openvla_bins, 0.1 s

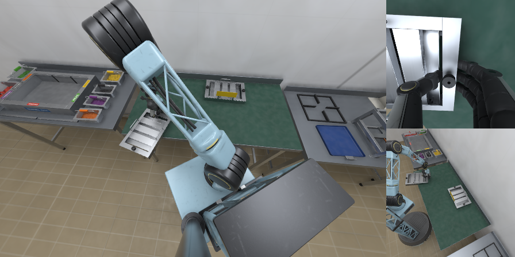R -268 -116 995, 0 52 86, 38 -79 48, 26, tips 0 -28 175, 30 21 177, 0 21 177, -30 21 178. Base. Camera 836, 0 -51 -86

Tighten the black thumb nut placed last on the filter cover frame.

129 125 130 128 125 123 19 128 128 128 128 128 128 128 128 128 128 128 128 128 128 128
